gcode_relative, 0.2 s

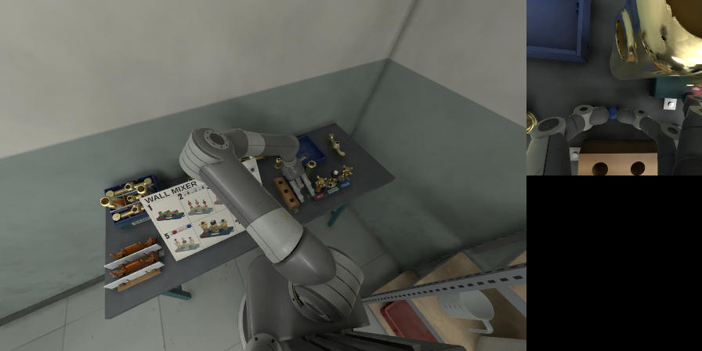R 547 -83 7, -1 -25 -97, -93 -35 10, 11, tips 0 -20 158, 30 114 165, 0 13 160, -30 110 168. Camera 13 147 821, 59 -8 -80, -13 -99 0

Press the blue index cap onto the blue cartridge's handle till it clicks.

G91 G1 X0.0 Y0.0 Z0.0 A0.0 B0.0 C0.0 S0.0
M100 (thumb) 0.0 3.1 -1.6
M100 (index) 0.0 -1.8 1.5
M100 (middle) 0.0 -4.1 -2.5
M100 (ring) 0.0 -4.8 3.5
